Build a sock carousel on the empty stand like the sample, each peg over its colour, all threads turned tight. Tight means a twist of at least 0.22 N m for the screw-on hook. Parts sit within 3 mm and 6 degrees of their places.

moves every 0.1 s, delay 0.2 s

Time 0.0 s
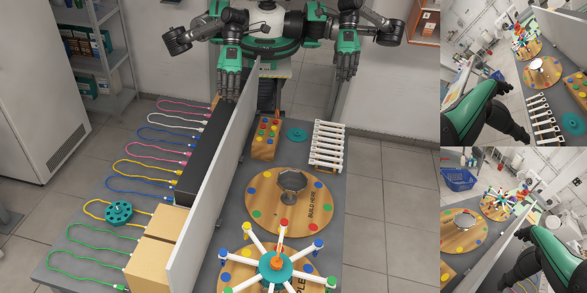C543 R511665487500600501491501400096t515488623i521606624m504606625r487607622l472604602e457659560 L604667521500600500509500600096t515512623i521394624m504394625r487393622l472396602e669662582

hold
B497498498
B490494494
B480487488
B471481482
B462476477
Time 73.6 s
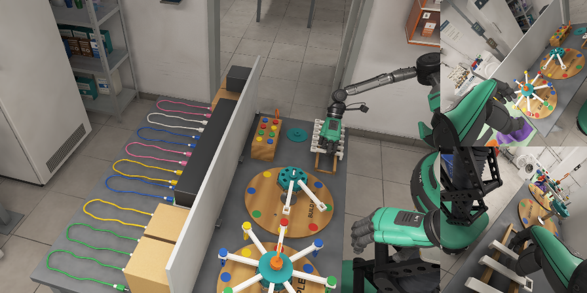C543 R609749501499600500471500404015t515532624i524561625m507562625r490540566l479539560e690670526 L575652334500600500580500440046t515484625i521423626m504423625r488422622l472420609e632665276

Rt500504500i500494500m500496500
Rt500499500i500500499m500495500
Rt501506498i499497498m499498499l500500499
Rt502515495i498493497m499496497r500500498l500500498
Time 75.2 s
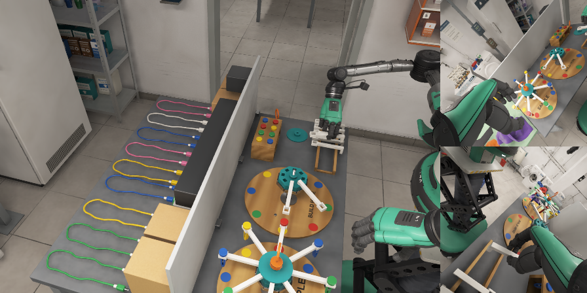C543 R600718492500600500484500401006t514536624i524556626m507558625r491541558l479540552e683667527 L575651334500600500580500440046t515484625i521423626m504423625r488422622l472420609e632665276

R455483456499484500500
R454488455499485500500r500501499l500501499
R454492455499485500500
R453494455499485501500e434493467
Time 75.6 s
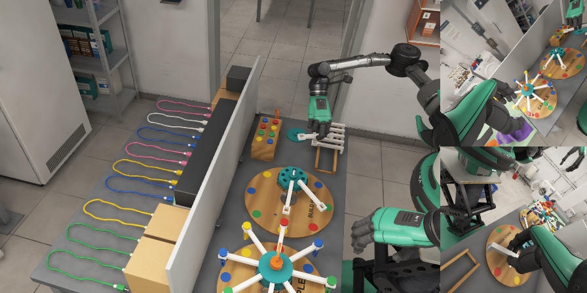C543 R583706476500600499506499400006t514536624i524556626m507558625r490541557l478541552e657661526 L575652334500600500580500440046t515484625i521423626m504423625r488422622l472420609e631665276

R453496454499485501500e438493460
R453498454499485501500e440497452
R454502454500486500500e444501444
R455505456500488500500
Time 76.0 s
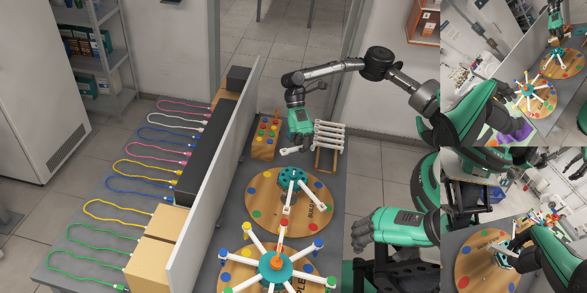C543 R564703457501600498527498404006t514536624i524556626m507558625r490542556l478542551e630657512 L575651334499600500580500439046t515484625i521423626m504423625r488422622l472420609e631665276

R462514464500491501500
R471523473499493501500
R484526486499495501500
R494524496
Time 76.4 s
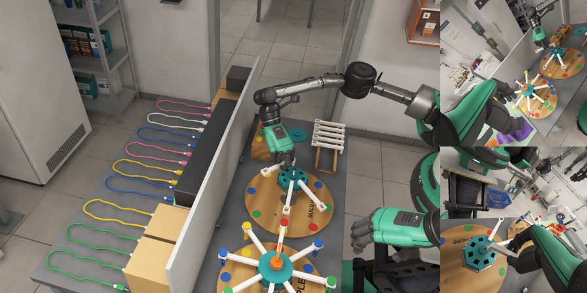C543 R544707438502600497545497411006t514536624i524556626m507558625r490542556l478542551e606662483 L575652333500600500580500440046t515484625i521423626m504423625r488422622l472420609e631665276

R499515501
R500506501
hold
hold
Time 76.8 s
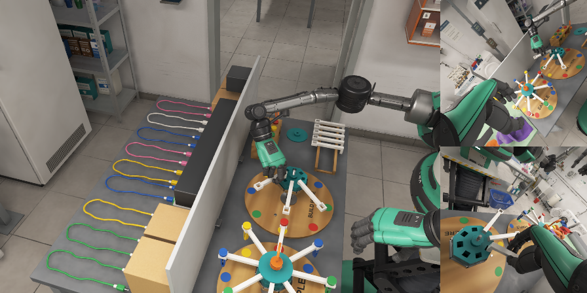C543 R542715435502600497548496412006t514536624i524556626m507558625r490542556l478542551e605665480 L575652334500600500580500439046t515484625i521423626m504423625r488422622l472420609e631665276

R500501500501505499500
R500502500501509497500
R501503501500508497500
R500503501e501498502
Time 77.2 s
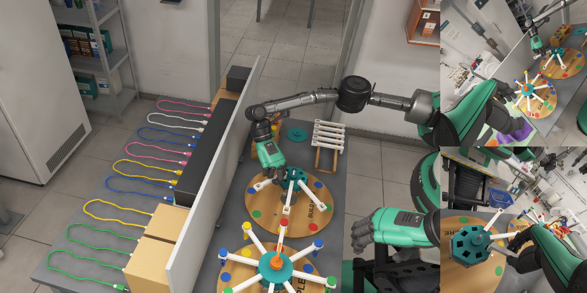C543 R542715435502600497546497411006t514536624i524556626m507558625r490542556l478542551e605665481 L575652333500600500580500440046t515484625i521423626m504423625r488422622l472420609e631665276

R500506501t504521492i497488495r500501500
R500508499
R500507500
R500502500
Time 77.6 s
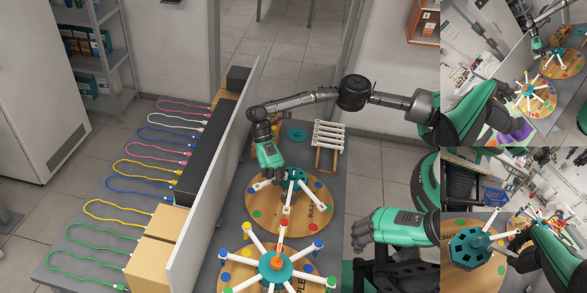C543 R542717435504600497539496408006t514536624i524556626m507558625r490542556l478542551e605665482 L575651334500600500580500440046t515484625i521423626m504423625r488422622l472420609e631665276

hold
hold
R500503500
R500507500501499499500
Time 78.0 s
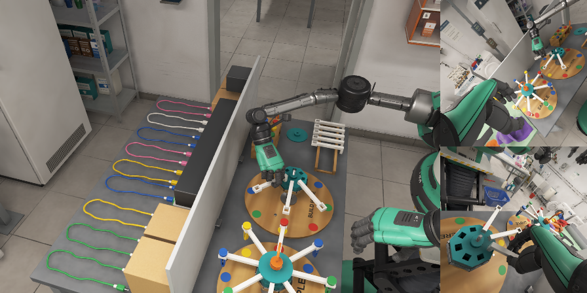C543 R542719435504600497539496408006t515536624i524556625m507558625r490543556l478542551e605666482 L575652334500600500580500440046t515484625i521423626m504423625r488422622l472420609e631665276

R501510500
R501509500
R500505500
R500501500
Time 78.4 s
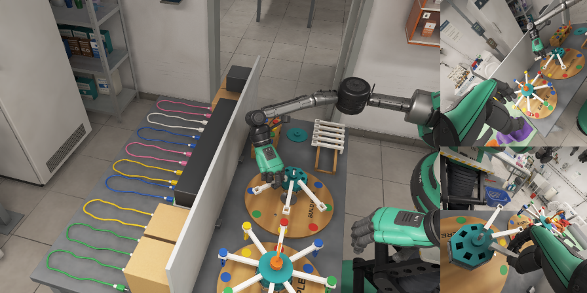C543 R542721435505600498540496408006t515536624i524556625m507558625r490543556l478542551e605667481 L575652333500600500580500440046t515484625i521423626m504423625r488422622l472420609e631665276

hold
hold
Rt503516494i498491496m499492496
Rt501506499i499497499m500497499
Rt500499500i500501500m500501500
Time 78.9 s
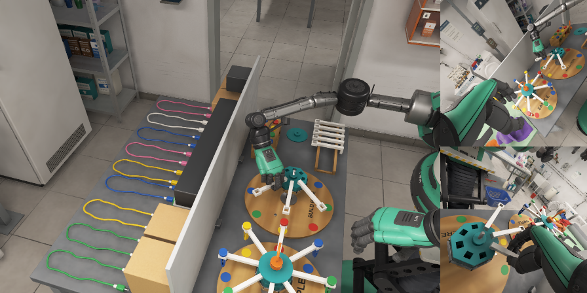C543 R542723435505600498540496408006t515536624i524556625m507558625r490543556l478542551e605668480 L575652333500600500580500440046t515484625i521423626m504423625r488422622l472420609e631665276

Rt500499500i500501500
Rt500499500i500502500m500502500
Rt500498500i500502500m500502500
Rt500495500i500507500m500505500r500499501l500499501
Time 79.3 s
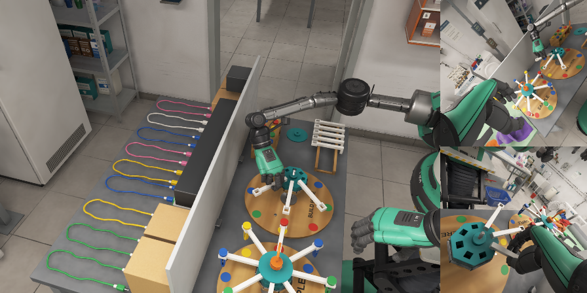C543 R542723435505600498540496408010t514533624i524558626m507559625r490543556l478542551e605668480 L575652333500600500580500440046t515484625i521423626m504423625r488422622l472420609e631665276

Rr500497503
Rt501498500m499503500r500498506l501498505
Ri499501500r500500505l500499503
R500498500r500500503l501499506
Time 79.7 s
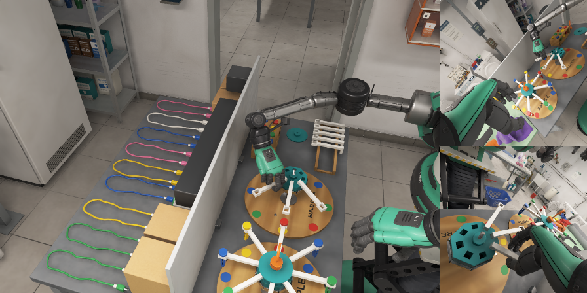C543 R542723435505600498540496408019t514529624i524563626m507564625r490541557l478541552e605668480 L575652333500600500580500440046t515484625i521423626m504423625r488422622l472420609e631665276

R500489501r500500502
R502477502r500500502l501499504
R509468509500502500500r500500502
R519467519500504500500r500500502e520482537
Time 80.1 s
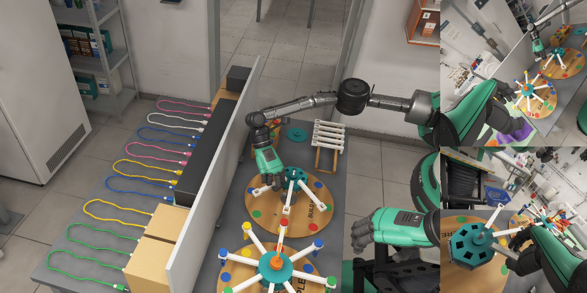C543 R542721435505600498540496408020t515529624i523564626m506565625r490540562l479540558e605668481 L575652334500600500580500440046t515484625i521423626m504423625r488422622l472420609e631665276

R531476533500507501500r500500502e532483554
R540488542500509501500e542490560
R544497547500511500500e551495558
R544501548500512500500e555499551
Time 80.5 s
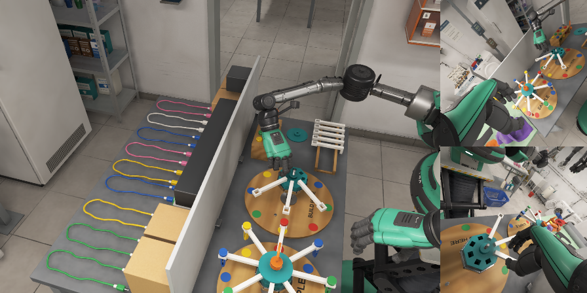C543 R549709442504600498535497406020t515529624i523564626m506565625r490540565l479539560e612661494 L575652333500600500580500440046t515484625i521423626m504423625r488422622l472420609e631665276

R544504547500512500500e558502544
R544507546500513500500e560505537
R544508546501514500500e562505530
R544509547501514500500
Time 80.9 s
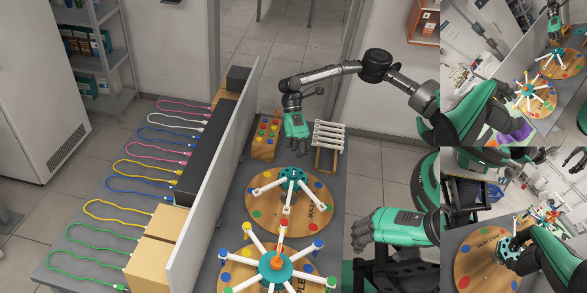C543 R567709462502600498519497402020t515529624i523564626m506565625r490541566l479539560e635660516 L575652334500600500580500439046t515484625i521423626m504423625r488422622l472420609e632665276

R544513546501513500500
R543518545501513500500
R540524543501513500500
R538529541501512500500
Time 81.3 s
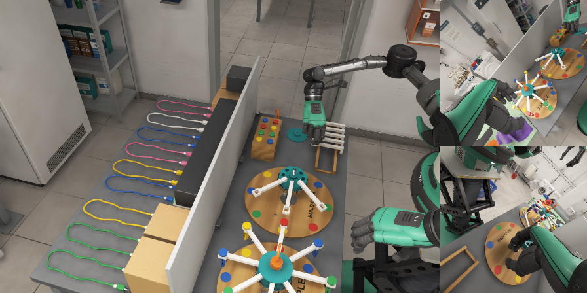C543 R585713481501600498499498400020t515529624i523564626m506565625r490541566l479539560e661663527 L575652334500600500580500439046t515484625i521423626m504423625r488422622l472420609e632664276

R536534539501511500500
R534537537501510500500
R530536531501508500500
R524533525500506500500
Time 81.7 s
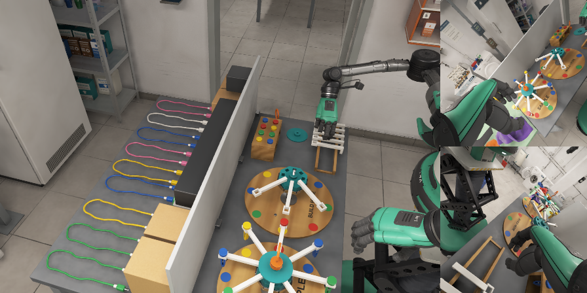C543 R601725498500600499482499402020t515529624i523564626m506565625r490541566l479539560e684668527 L575652334500600500580500440046t515484625i521423626m504423625r488422622l472420609e632665276

R515528517500504500500
R508522509
R503513503
hold
